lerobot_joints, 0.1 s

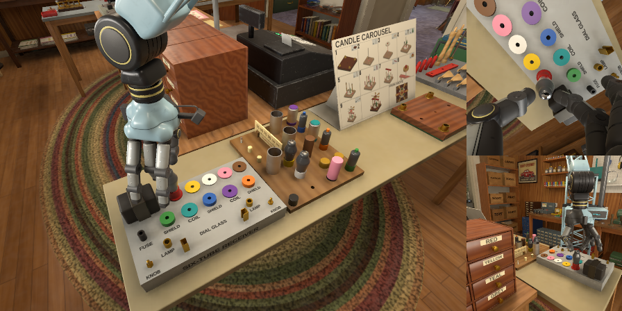R joints 18 42 24 95 -20 48 -100, 771 -2 155, 0 3 -100, -42 91 3, 28, tips 0 -26 175, 30 97 175, 0 25 177, -30 97 175. Torso joints 506. Camera 398 239 560, 44 -59 -68, -82 -58 -3
{"j1.pos": 17.8, "j2.pos": 42.1, "j3.pos": 24.3, "j4.pos": 94.6, "j5.pos": -19.7, "j6.pos": 47.9, "j7.pos": -100.5, "grip.pos": 18, "thumb_x.pos": 0.0, "thumb_y.pos": -26.2, "thumb_z.pos": 174.8, "index_x.pos": 30.3, "index_y.pos": 96.8, "index_z.pos": 175.1, "middle_x.pos": 0.0, "middle_y.pos": 25.0, "middle_z.pos": 177.4, "ring_x.pos": -30.3, "ring_y.pos": 96.8, "ring_z.pos": 175.1, "t1.pos": 506.3}

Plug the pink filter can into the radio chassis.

{"j1.pos": 19.7, "j2.pos": 39.6, "j3.pos": 24.4, "j4.pos": 97.4, "j5.pos": -18.7, "j6.pos": 47.4, "j7.pos": -100.2, "grip.pos": 25, "thumb_x.pos": 0.0, "thumb_y.pos": -32.2, "thumb_z.pos": 175.8, "index_x.pos": 30.3, "index_y.pos": 116.8, "index_z.pos": 163.1, "middle_x.pos": 0.0, "middle_y.pos": 30.0, "middle_z.pos": 178.4, "ring_x.pos": -30.3, "ring_y.pos": 116.8, "ring_z.pos": 163.1, "t1.pos": 506.2}
